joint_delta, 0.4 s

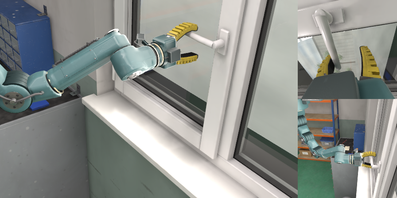R joints 27 30 6 86 48 -40 45, 648 -257 1440, 100 1 4, 4 -11 -99, 69. Torso joints 631. Base. Camera -73 -939 1857, 54 65 -53, 79 -62 4

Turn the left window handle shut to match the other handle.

R528531452440585516228492 T499 B500500500
